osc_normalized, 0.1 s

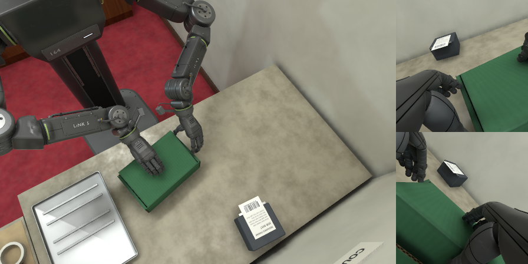R 558 -3 96, 20 2 -98, 98 9 20, 77, tips 13 0 106, 18 88 104, 4 90 104, -10 87 103, -24 81 90. L 568 123 86, 4 -34 -94, -99 -14 1, 81, tips 13 9 103, 18 -89 104, 3 -89 106, -11 -90 102, -24 -88 86. Base. Camera 847 -62 950, -30 26 -92, 61 79 3

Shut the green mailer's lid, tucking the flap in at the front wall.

[-0.061, -0.021, 0.034, -0.005, 0.036, -0.011, -0.40, 0.000, 0.000, 0.000, 0.000, 0.000, 0.000, 0.000, 0.000, 0.000, 0.000, 0.000, 0.000, 0.000, 0.000, 0.000, 0.000, 0.000, 0.000, 0.000, 0.000, 0.000, -1.00, 0.000, 0.000, 0.000, 0.000, 0.000, 0.000, 0.000, 0.000, 0.000, 0.000, 0.000, 0.000, 0.000, 0.000, 0.000, 0.000, 0.000, 0.000]
